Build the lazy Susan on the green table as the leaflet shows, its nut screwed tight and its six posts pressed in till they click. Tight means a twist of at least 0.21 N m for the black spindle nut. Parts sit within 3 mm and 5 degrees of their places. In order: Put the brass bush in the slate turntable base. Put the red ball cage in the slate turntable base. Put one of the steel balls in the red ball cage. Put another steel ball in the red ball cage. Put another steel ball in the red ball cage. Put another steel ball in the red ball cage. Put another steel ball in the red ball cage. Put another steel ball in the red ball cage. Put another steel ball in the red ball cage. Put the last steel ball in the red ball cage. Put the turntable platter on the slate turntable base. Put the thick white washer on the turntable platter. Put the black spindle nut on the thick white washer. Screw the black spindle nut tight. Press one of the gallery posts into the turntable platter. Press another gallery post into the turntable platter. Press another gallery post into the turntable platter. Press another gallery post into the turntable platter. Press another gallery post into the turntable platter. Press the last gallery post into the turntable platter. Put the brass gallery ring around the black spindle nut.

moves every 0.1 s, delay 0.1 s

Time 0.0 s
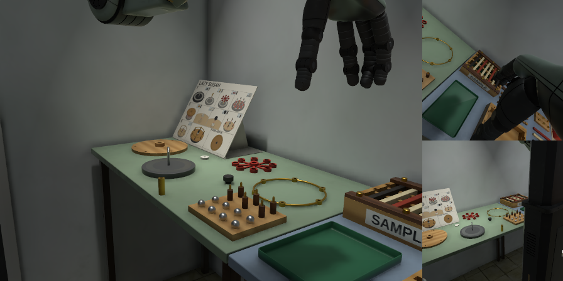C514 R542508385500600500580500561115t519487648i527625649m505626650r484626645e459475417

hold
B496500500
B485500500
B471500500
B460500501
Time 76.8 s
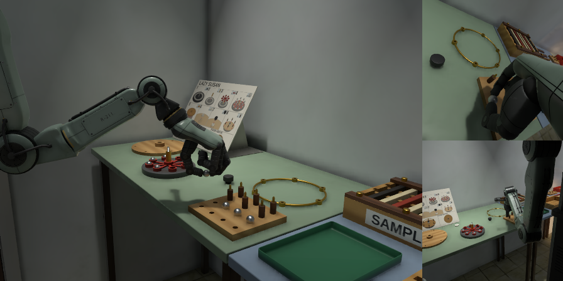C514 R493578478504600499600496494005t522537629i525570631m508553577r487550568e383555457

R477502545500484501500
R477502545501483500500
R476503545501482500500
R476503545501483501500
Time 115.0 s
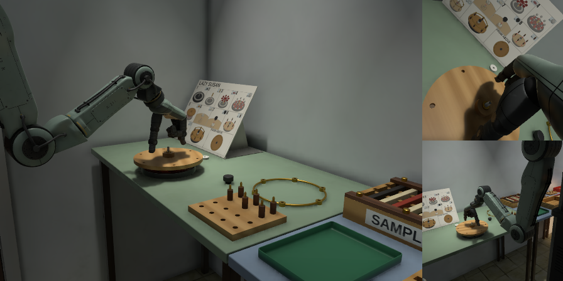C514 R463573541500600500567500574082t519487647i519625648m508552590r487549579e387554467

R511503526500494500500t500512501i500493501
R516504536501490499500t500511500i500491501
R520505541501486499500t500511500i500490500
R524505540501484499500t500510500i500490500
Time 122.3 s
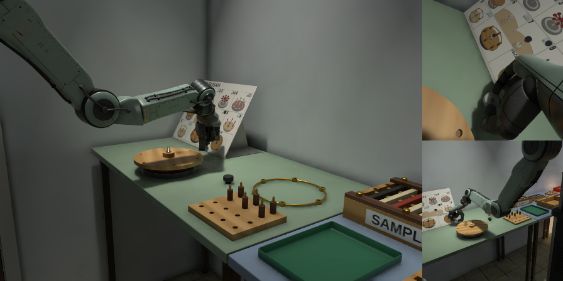C514 R493584574501600504523496597012t522533629i523577630m508552580r487549572e422535491

R480478476500507501500m500501497r500501497
R477482472499509501500
R474486470499511501500m500502498r500501498
R471487467499513501500
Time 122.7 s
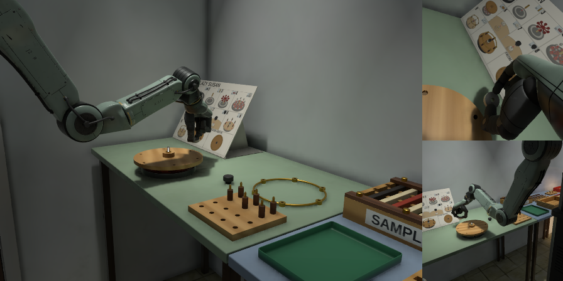C514 R483574561502600504537496593012t522533629i523577630m508553576r487550568e409545481

R470487465499515501500
R469489464499515501500
R470492465499513500500
R475499471499509500500
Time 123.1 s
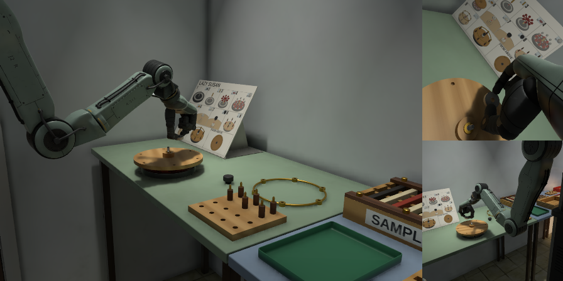C514 R469569546503600504556495583013t522533629i523577630m508554575r487551568e393552470

R482507479499505501500
R491513489
R497514497
R500509500
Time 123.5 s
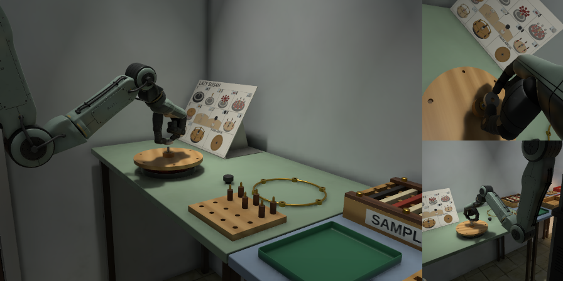C514 R464573540502600503560496580013t522533629i523577630m508554575r487551568e386554465

R500503500
hold
hold
hold
R501500501
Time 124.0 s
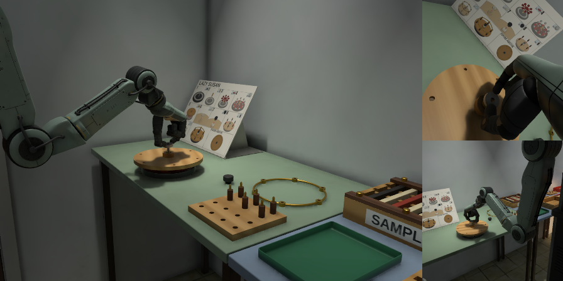C514 R464574540502600503560496580013t522533629i523577631m508554575r487551568e386554465

R502500501
R502501500
R501503500
R500504500
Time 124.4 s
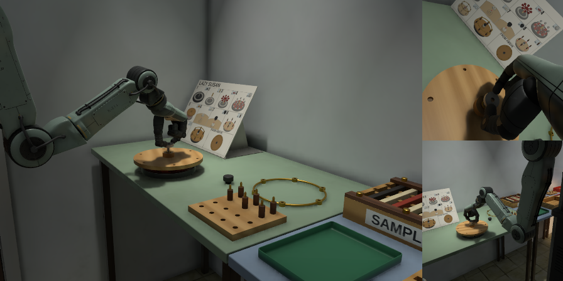C514 R465574540502600503560496580013t522533629i523577631m508554575r487551568e386554465

R499506500
R499508500
R500500500
hold
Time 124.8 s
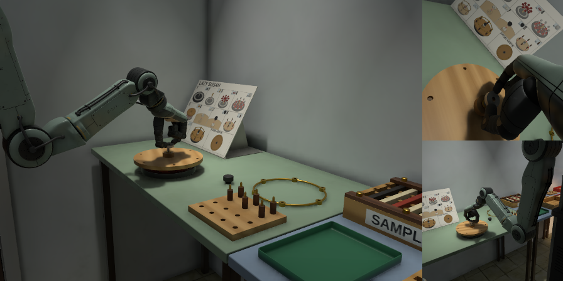C514 R465575540503600503560496580013t522534628i523578630m508554575r487551568e386554465

hold
hold
hold
hold
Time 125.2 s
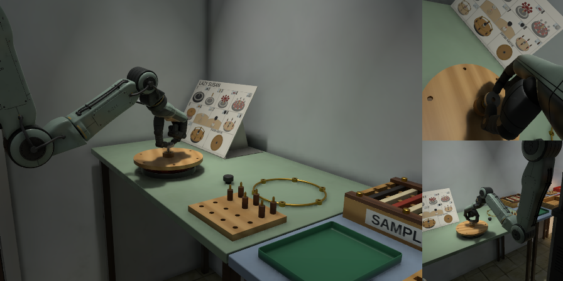C514 R465575540502600503560496580012t522534629i523577630m508554575r487551568e386554465

hold
R499500501
R499501501
hold
